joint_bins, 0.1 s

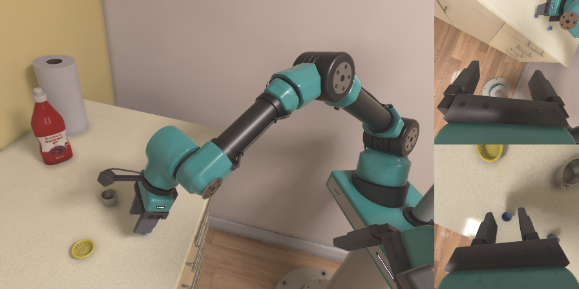R joints -25 61 64 -31 45 -153, 818 54 52, 36 10 -93, 25 -97 0, 42. L joints -1 2 115 2 30 173, 529 323 243, 54 -31 -78, -12 -95 30, 94. Camera 761 458 567, -18 -78 -60, -98 14 11

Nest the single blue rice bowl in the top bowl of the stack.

128 129 127 128 128 128 115 128 128 128 128 128 128 255
